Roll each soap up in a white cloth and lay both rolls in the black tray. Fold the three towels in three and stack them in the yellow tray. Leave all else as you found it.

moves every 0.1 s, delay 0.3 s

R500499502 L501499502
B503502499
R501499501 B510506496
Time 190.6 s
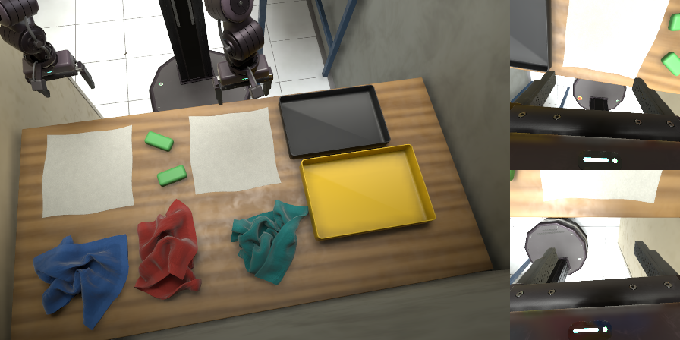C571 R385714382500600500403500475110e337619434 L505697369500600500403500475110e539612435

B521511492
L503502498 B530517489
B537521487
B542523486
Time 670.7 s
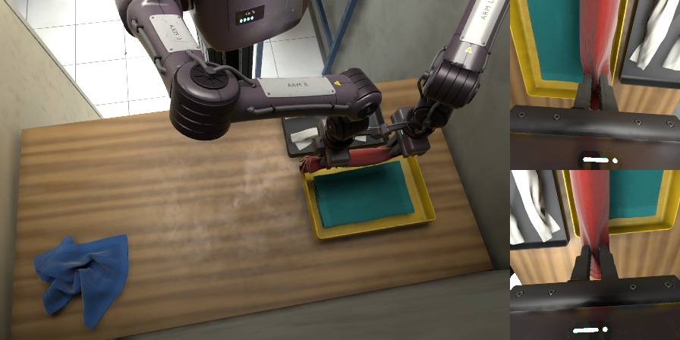C571 R561709332499600500516500401012e493612318 L607709340500600499483501599010e631611404

hold
hold
hold
hold
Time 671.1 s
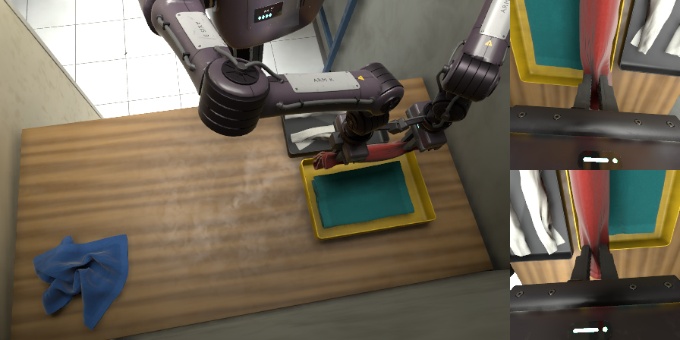C571 R567709334499600500517500402012e499611318 L613709342500600499482501598010e636611407

hold
hold
hold
hold
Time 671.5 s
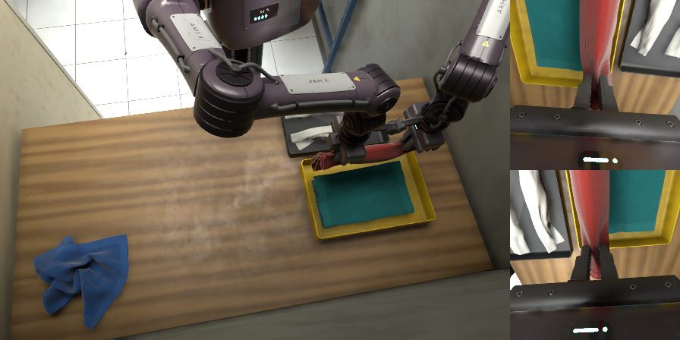C571 R566709334500600500517500402012e499612319 L612709342500600499483501598010e635611407

hold
hold
hold
hold
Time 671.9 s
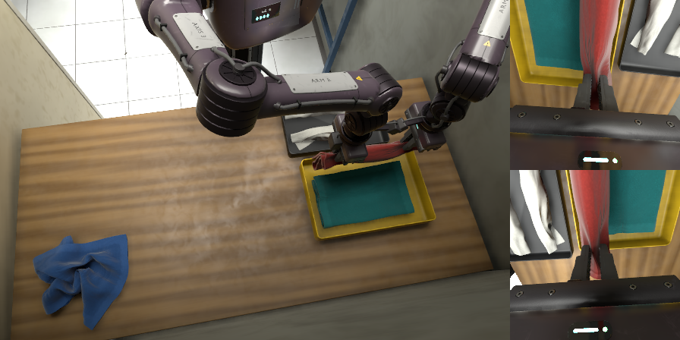C571 R566709334500600500517500402012e499612319 L612709342500600499482501598010e636611407

hold
R499502500 L499501500
R499505499 L500504498
R500509497 L501509497
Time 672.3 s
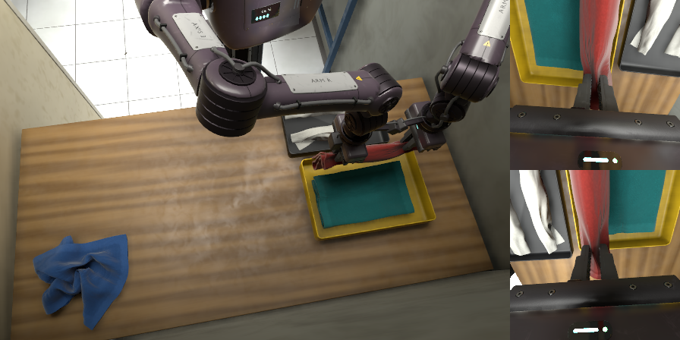C571 R566709334500600500517500402012e499612319 L612709342500600499482501598010e636611407

R502513495 L502513495
R502517494499500499500 L502516494
R501518493498500499500 L502518494498500500500
R501518494496500499500 L500519494496500499500
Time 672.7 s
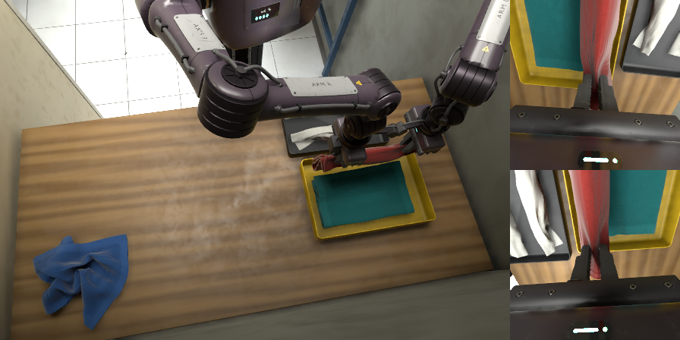C571 R567713332499600500517500402012e501614319 L613713340500600499482501598010e635613405

R500518494495500499500 L500518494495500498500
R500517492494499498500 L501516492494500499500
R501516490494499498500 L501515490493500499500
R501515488493500498500 L501515488493499498500
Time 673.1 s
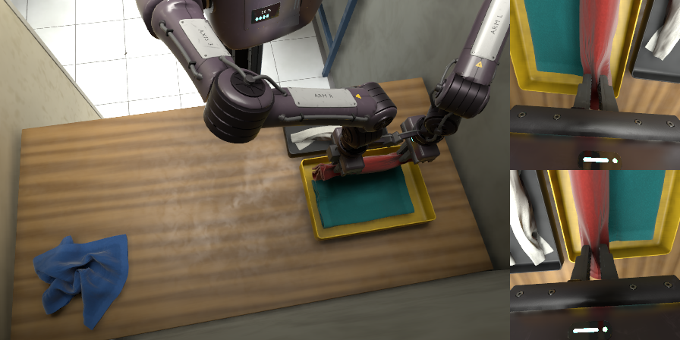C571 R568722329501600495517495402012e503619319 L614722337501600495483505598010e635617403

R501514487492500499500 L501514487493499498500
R501514487492500499500e508506505 L501513487492500499500
R501513487493500498500e508505505 L502512487492500498500e501514501
R501512487493500498500 L502512487492500498500e501515500
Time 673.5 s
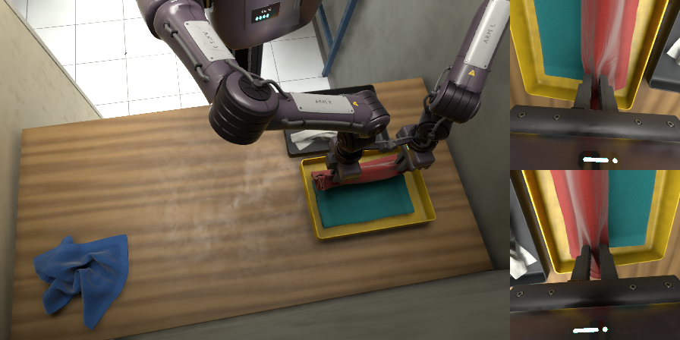C571 R569728325503599486517486403012e504622320 L615728333503599486482514597010e635620403

R501511486492500498500 L502512486492500498504e500513499
R501511487492500498504 L501511486493500498500
R501511487493500498500e501519501 L501510487493500499500e498507496
R501510487495500499500 L501509488494500499500e497510495
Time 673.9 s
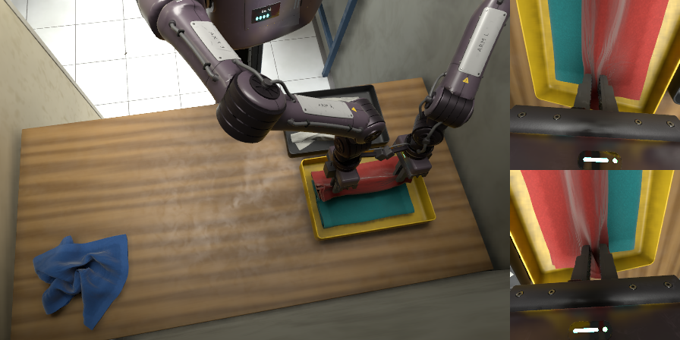C571 R570735318505596474517473405012e508625322 L616735326505596474483527595009e636627403

R500510489497500500500 L501510490e497511494
R500508492 L501508492498500500504e495507490
R500506494 L500505494499500500500e496505492
R499504496 L499503496e496504492
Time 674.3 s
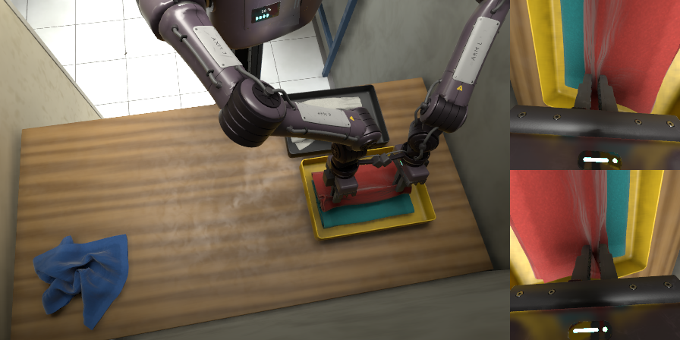C571 R571739312506594467517466407011e508630322 L617739321506594467483534593009e635630402

R499502498 L499503498e497503494
hold
hold
L500499501
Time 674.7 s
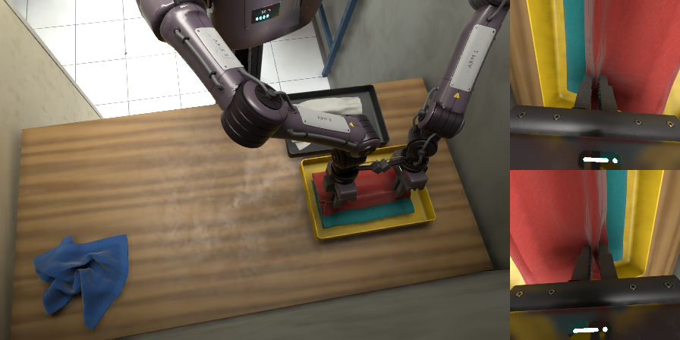C571 R572742310506594466517466407011e509632323 L617742318506594466483535592009e634632399

hold
hold
hold
R499500500501500500500 L499500500501500500500
R499500500503500500500e496507498 L499501500503500500500
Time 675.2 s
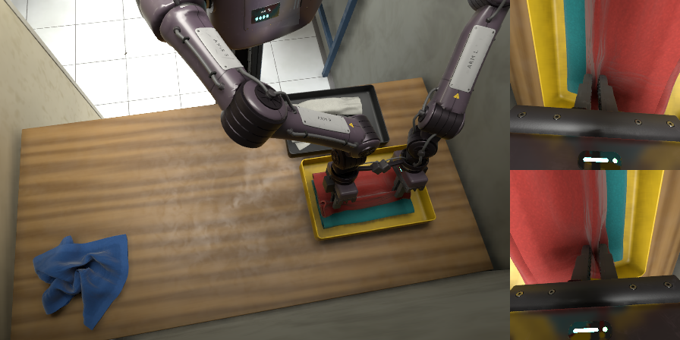C571 R572742310506594466517466407011e509632323 L618742318506594466483534592009e634632399

R499501500505500500500e495511497 L500502500505500501500
R498502499507501501500e495508498 L500502499507500501500
R499503500509500502500 L500502499510500501500
R499503500510500502500 L501503500511500502500
